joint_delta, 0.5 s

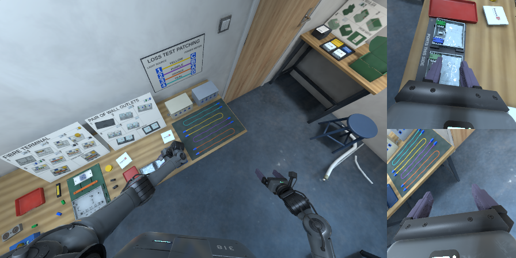R joints -48 24 24 118 -34 -23 -137, 291 -393 220, 63 12 -77, 3 -99 -14, 94. L joints 18 -2 -50 35 53 -95 -67, 321 240 44, -38 59 -71, 84 54 0, 44. Torso joints 687. Base. Camera 216 4 994, 36 3 -93, 8 -100 0

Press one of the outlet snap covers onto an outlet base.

L499510483520517480488512 B500500500
